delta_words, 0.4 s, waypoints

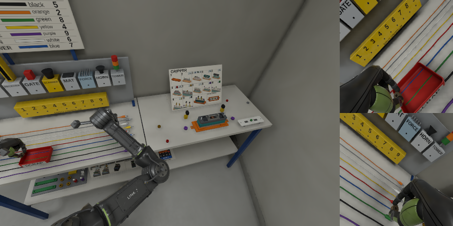R -271 645 475, 1 100 -1, -28 1 96, 3, tips 15 34 125, 16 59 126, 6 44 68, -10 42 60, -22 41 54. L -702 749 380, 0 100 0, 3 0 -100, 2, tips 15 -35 124, 16 -60 126, 7 -44 68, -10 -42 60, -21 -41 55. Base. Camera 815, 5 72 69, 100 -7 0

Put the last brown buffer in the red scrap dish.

R right 0 close 3t500503499i501496499m500500500r500499499l500500500 L right 6 down 41 away 2 tipaway 0 close 2t500496499i500504499m500500499r500500499l500500500
